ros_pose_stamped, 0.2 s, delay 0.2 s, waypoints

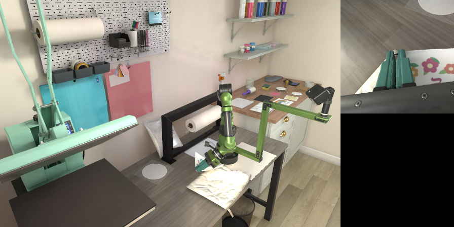R 347 45 878, 61 -47 -64, -61 -79 0, 6. Camera 1216 735 1721, -63 -66 -41, -71 70 -2
pose: {position: {x: 0.3469, y: 0.0454, z: 0.8779}, orientation: {x: 0.856, y: -0.293, z: 0.402, w: 0.137}}
gripper: {position: 0.0059}

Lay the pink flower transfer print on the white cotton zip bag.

pose: {position: {x: 0.3082, y: 0.1286, z: 0.8762}, orientation: {x: 0.889, y: -0.171, z: 0.417, w: 0.078}}
gripper: {position: 0.0009}
